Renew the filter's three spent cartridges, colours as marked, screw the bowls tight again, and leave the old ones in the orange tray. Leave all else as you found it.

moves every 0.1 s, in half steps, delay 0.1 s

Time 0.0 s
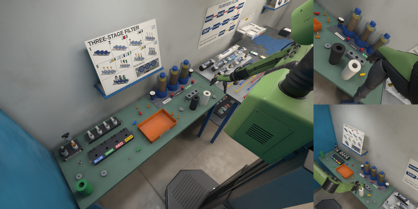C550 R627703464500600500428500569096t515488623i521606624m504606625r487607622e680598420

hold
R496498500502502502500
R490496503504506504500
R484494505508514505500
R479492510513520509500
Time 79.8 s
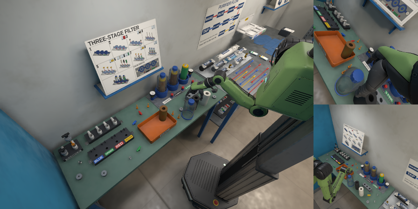C550 R575699434500600500407500537049t515503625i515591626m506544575r490540566e659673395

R496550496t500511500i500491499
R500544498t500507500i500494500
R502528500t500505500i500494500
Rt500499500i500499500
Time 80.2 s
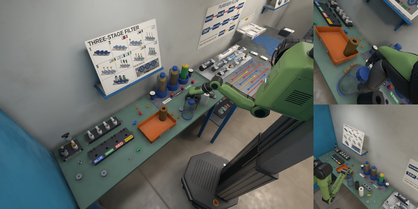C550 R574707434500600500407500537036t515513624i515584625m506544575r490540566e661673394

Rt500504500i500494500m500500499r500500499
Rt500501500i500496500r500501500
Rt500509500i500489500
Rt500511500i500488500r500500501
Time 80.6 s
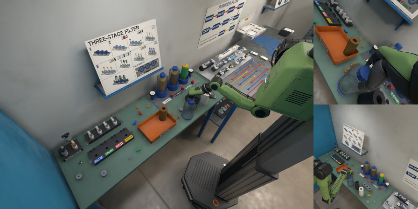C550 R574708434500600500407500537029t515516625i515577625m506544574r490541566e661673394

Rt500511500i500490500
Rt500500499i500498499
Rt501506498i501491498m500500498r500500497
Rt501513496i502485496m500500497
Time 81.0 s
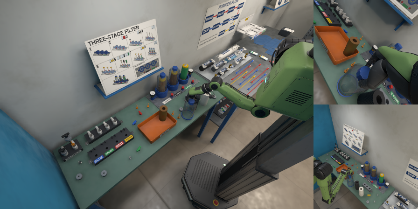C550 R574708434500600500407500537024t515520624i515573625m506544573r490540566e661673394

Rt501515497m500500497r500500497
Rt501517496i502483496m500500497r500500497
Rt501517497m500500497r500500497
Rm500500497r500500497
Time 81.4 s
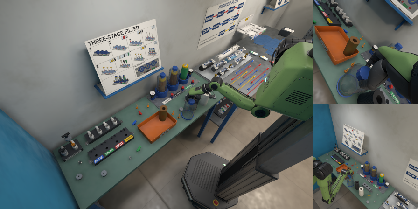C550 R574708434500600500407500537022t515521624i515572625m507544569r490540561e661673394

Rm500500497r500500497
hold
R500498500m500500497r500501497
R500488500
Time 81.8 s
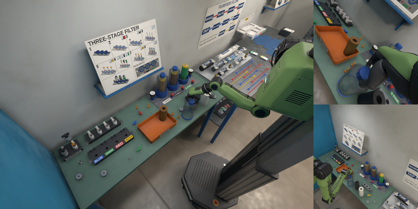C550 R574708434500600500407500537022t515521624i515572625m507544566r490541558e661673394

R500476500
R498450500m500501498r500501499
R498426500500498500500
R498406504
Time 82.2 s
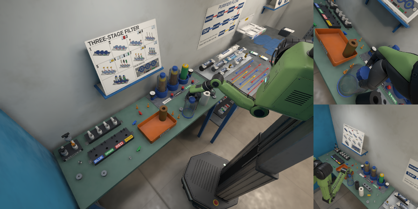C550 R574698434500600500407500537022t515521624i515572625m507545563r490542556e658673395

R497398512500502500500
R494400531500510500500
R492410549500518500500
R489428563500524500500
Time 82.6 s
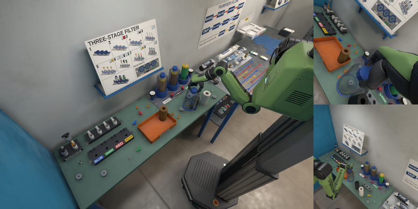C550 R573678440500600500409500542022t515521624i515572625m507545563r490542556e648674405

R487446569500528498500
R489462563500526498500
R490472555500524500500
R492476551500522500500
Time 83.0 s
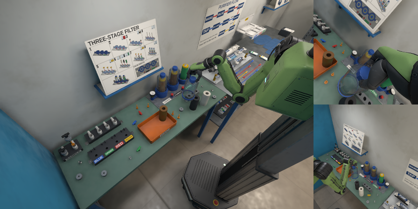C550 R571669453500600499419501559022t515521624i515572625m507545563r490542556e640671422

R492474551502520500500
R492474553502520500500
R492474555502522500500
R491472563500524500500
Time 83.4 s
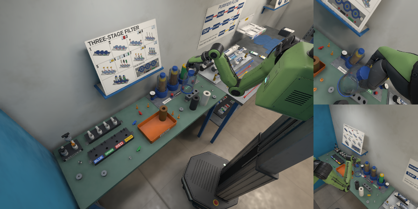C550 R569664464500600500429500570022t515521624i515572625m507545563r490542556e636667432

R487466573502528500500
R484458587502530500500
R483454598502532500500
R482452604502532500500
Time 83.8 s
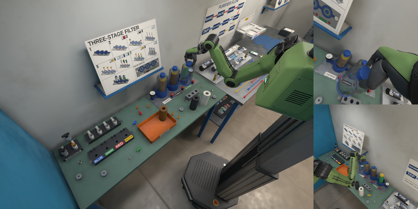C550 R565656482500600500445500584022t515521624i515572625m507545563r490542556e630659446

R484452605502530500500
R488454605502528500500
R494462607502526500500
R506478608502526500500
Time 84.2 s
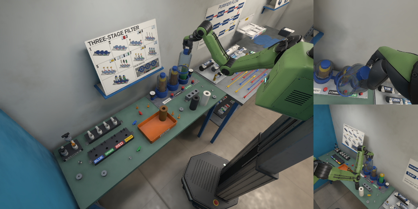C550 R562648504500600499464501593022t515521624i515572625m507545563r490542556e624646459

R520494607502528502500
R536514602502530500500
R545528595502530500500
R548534585502528500500
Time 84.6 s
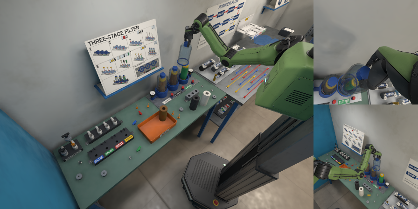C550 R568650525500600499484501599022t515521624i515572625m507545563r490542556e626639467

R545534571502524500500
R534526548502516500500
R520516529502510500500
R511506513
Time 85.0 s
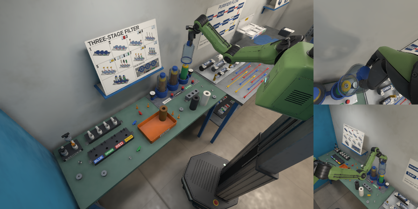C550 R575655537500600500497500600022t515521624i515572625m507545563r490542556e630637470

hold
hold
hold
hold
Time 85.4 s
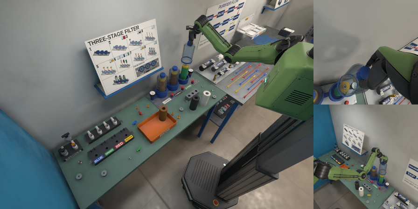C550 R576656538500600500498500600022t515521624i515572625m507545563r490542556e630637470

hold
R500522496502498500500
R500550494502496500500
R499578490504492500500
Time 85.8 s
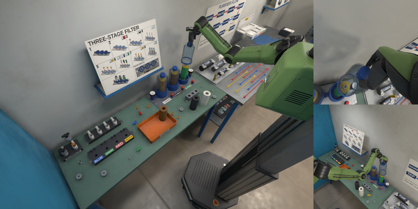C550 R576661537500600501496499600022t515521624i515572625m507545563r490542556e632639469

R499590490506488502500
R499600490506486502500
R499600492506484502500
R499588492504484502500
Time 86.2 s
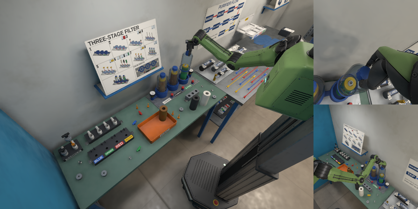C550 R576681536499600505487495599022t515521624i515572625m507545563r490542556e637647464

R500568494504486500500
R500544496
R500526498502496500500
R500512498
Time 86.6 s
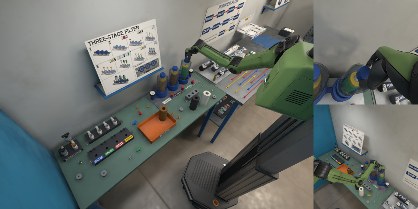C550 R576692535499600506480494598022t515521624i515572625m507545563r490542556e639650461

R500506496500498500500
R499502492
R499500490
R499500490
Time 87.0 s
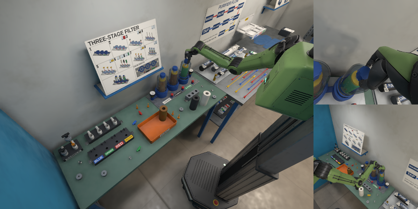C550 R576694534499600506479494598022t515521624i515572625m507545563r490542556e640651461

R500500494498502500500
R500502504494506498500
R499504512492510499500
R497510516492510499500
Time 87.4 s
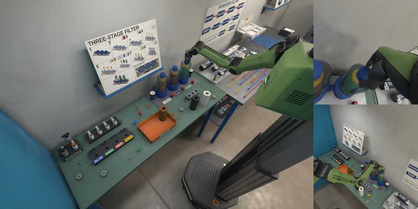C550 R576695535500600503483497598022t515521624i515572625m507545563r490542556e637650461

R499512516494506498500
hold
R500502502
R500500496t502513497r500501499
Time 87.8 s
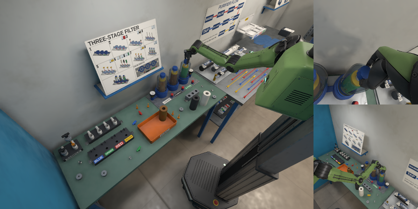C550 R576696537500600500485500599021t514523624i515574625m507545563r490542556e634648462

Ri503481496
R500502496t501510498i502486498
Rt500503499i500495499r500500501
Rt500499500i500501500r500499501
Rt500498500i500502500
